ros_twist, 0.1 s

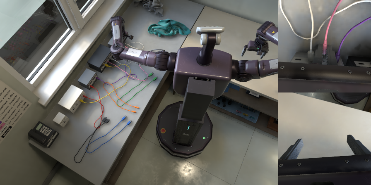R 330 -335 233, 0 0 -100, 0 100 0, 110. L 411 595 53, 0 1 -100, -95 31 0, 9. Base. Camera -653 117 1561, 40 16 -90, 20 -98 -8

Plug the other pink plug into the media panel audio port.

right_twist: {linear: {x: 0.000, y: 0.000, z: 0.000}, angular: {x: 0.00, y: 0.00, z: 0.00}}
right_gripper: {position: 0.110}
left_twist: {linear: {x: 0.004, y: -0.003, z: -0.002}, angular: {x: 0.00, y: 0.00, z: 0.00}}
left_gripper: {position: 0.000}
cmd_vel: {linear: {x: 0.000, y: 0.000}, angular: {z: 0.00}}
